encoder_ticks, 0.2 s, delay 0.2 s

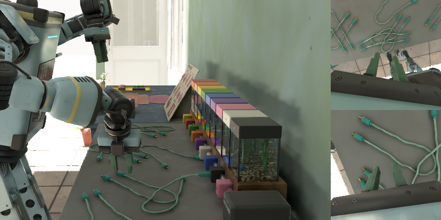R joints 49 77 -56 112 90 -64 -54, 372 -357 900, 6 35 -94, 99 -14 1, 30. L joints 125 46 -81 141 109 -89 70, 278 144 1173, 19 -9 -98, -45 -89 0, 30. Torso joints 498. Base. Camera 420 -1527 1294, 6 98 -19, 100 -6 1
2607,2920,1415,3321,3069,1318,1433,30,3475,2570,1130,3653,3284,1033,2849,30,498,0,0,2048

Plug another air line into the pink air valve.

2559,2974,1395,3374,3103,1292,1145,30,3476,2570,1130,3652,3284,1033,2849,30,498,0,0,2048
